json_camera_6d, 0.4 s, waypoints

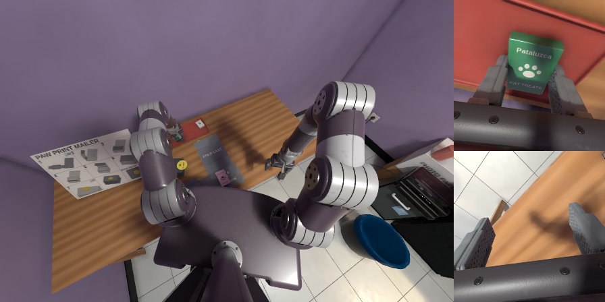R 255 93 782, 0 48 88, -99 -13 7, 94. L -337 -107 1028, -13 19 97, -85 49 -21, 51. Base. Camera 1595, 0 -48 -88
{"right": {"position": [0.255, 0.093, 0.782], "rotation": [-0.145, 0.869, -0.472, -0.989, -0.127, 0.070], "gripper": 0.094}, "left": {"position": [-0.337, -0.107, 1.028], "rotation": [0.518, 0.850, -0.093, -0.845, 0.492, -0.208], "gripper": 0.051}, "base": [0.000, 0.000, 0.000]}

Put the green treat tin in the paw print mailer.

{"right": {"position": [0.255, 0.093, 0.783], "rotation": [-0.145, 0.870, -0.471, -0.989, -0.128, 0.069], "gripper": 0.094}, "left": {"position": [-0.335, -0.119, 1.000], "rotation": [0.520, 0.849, -0.094, -0.845, 0.495, -0.202], "gripper": 0.041}, "base": [0.000, 0.000, -0.001]}
